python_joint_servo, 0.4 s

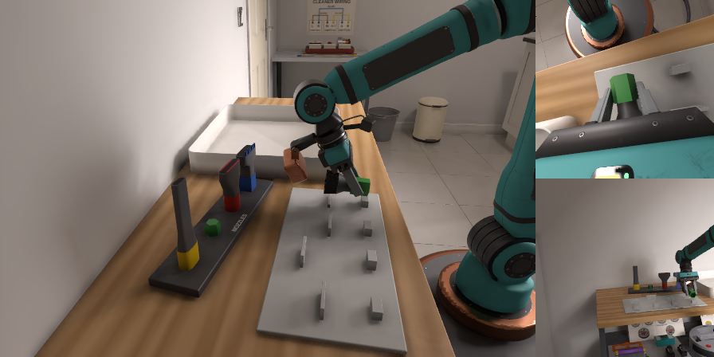R joints -29 -4 120 5 93 10, 413 217 61, -46 -16 -87, -31 95 -1, 40. Camera 237 963 460, 43 -78 -46, -88 -48 -1
arm.servo_j([-0.507, -0.068, 2.089, 0.087, 1.622, 0.176])
arm.gripper.move(0.040)

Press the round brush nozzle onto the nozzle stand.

arm.servo_j([-0.629, -0.092, 2.010, 0.031, 1.377, 0.339])
arm.gripper.move(0.030)
